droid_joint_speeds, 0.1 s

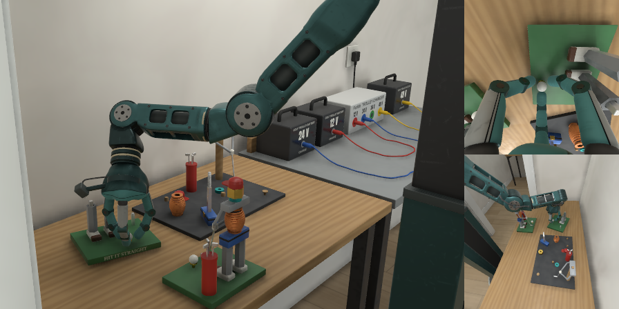R joints -27 31 57 39 -98 78, 452 263 40, 0 0 -100, 65 -76 0, 25, tips 0 -21 152, 18 10 153, -18 11 153. Torso joints 753. Camera -384 936 606, 60 -72 -34, -77 -64 2

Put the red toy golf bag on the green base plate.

[0.00, -0.05, 0.35, 0.03, -0.23, 0.19, 0.83, 0.000, 0.000, 0.000, 0.000, 0.000, 0.000, 0.000, 0.000, 0.000, 0.000]
